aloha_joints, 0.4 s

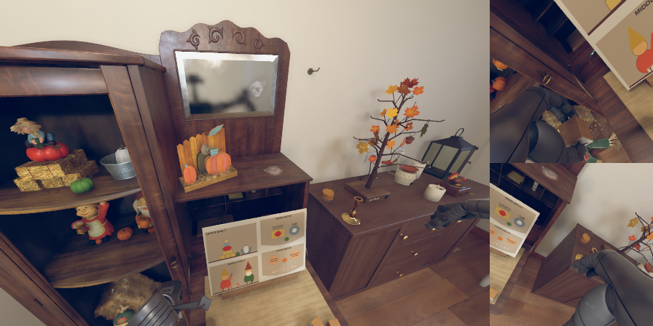R joints 62 105 -33 125 101 -75 20, 312 -398 487, 0 0 -100, 99 14 0, 96, tips 15 -12 123, 21 106 124, 4 106 125, -13 107 122, -28 104 102. L joints -5 33 -26 133 -5 -95 53, 318 236 135, -5 7 -100, -94 -33 2, 29, tips 15 -25 124, 24 -69 125, 6 -70 125, -10 -42 56, -22 -42 51. Torso joints 377. Base. Camera 81 5 767, 89 6 -44, 7 -100 0
[-0.080, 0.567, -0.451, 2.320, -0.082, -1.651, 0.921, 0.31, 0.015, -0.025, 0.124, 0.024, -0.069, 0.125, 0.006, -0.070, 0.125, -0.010, -0.042, 0.056, -0.022, -0.042, 0.051, 1.090, 1.825, -0.583, 2.183, 1.770, -1.304, 0.345, 1.00, 0.015, -0.012, 0.123, 0.021, 0.106, 0.124, 0.004, 0.106, 0.125, -0.013, 0.107, 0.122, -0.028, 0.104, 0.102, 0.377, 0.000, 0.000, 0.000]

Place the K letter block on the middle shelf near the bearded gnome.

[-0.127, 0.771, -0.226, 2.248, 0.101, -1.464, 0.894, 0.16, 0.016, -0.037, 0.121, 0.023, -0.063, 0.123, 0.006, -0.064, 0.123, -0.010, -0.043, 0.056, -0.022, -0.042, 0.051, 1.090, 1.827, -0.586, 2.183, 1.769, -1.301, 0.344, 1.00, 0.015, -0.012, 0.123, 0.021, 0.106, 0.124, 0.004, 0.106, 0.125, -0.013, 0.107, 0.122, -0.028, 0.104, 0.102, 0.377, 0.000, 0.000, 0.000]
